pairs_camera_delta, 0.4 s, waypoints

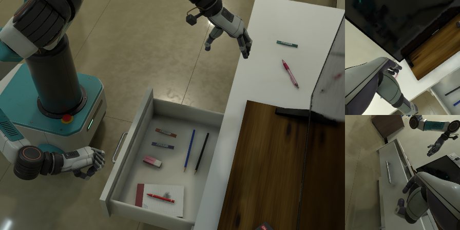R -226 172 1280, 50 62 61, 73 -68 9, 3, tips 18 32 104, 18 64 105, 7 36 86, -9 31 79, -18 33 70. L 161 -188 1229, 0 62 79, -96 -22 17, 93, tips 15 10 122, 21 -103 119, 4 -105 123, -13 -106 119, -28 -102 98. Camera 1195, 0 -61 -79

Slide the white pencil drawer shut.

R: position x=+5 y=+37 z=+45 rotation rx=+0.4 ry=+6.3 rz=+1.1 grip=+1 thumb thumb_x=+0 thumb_y=+0 thumb_z=+0 index index_x=+0 index_y=+0 index_z=+0 middle middle_x=+0 middle_y=+0 middle_z=+0 ring ring_x=+0 ring_y=+0 ring_z=+0 little little_x=+0 little_y=+0 little_z=+0 | L: position x=+0 y=+0 z=+0
